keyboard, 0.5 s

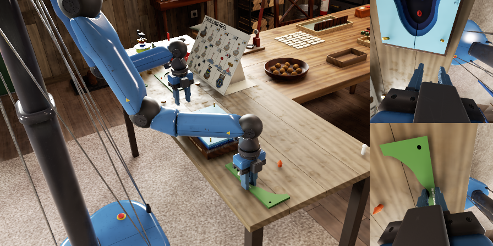R 143 816 872, 0 100 0, -87 0 -49, 20. L -69 727 1299, 0 100 -1, -90 0 -44, 39. Base. Camera 830, -4 54 84, 100 8 0

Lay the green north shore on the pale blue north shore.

R> r25 w1 x20
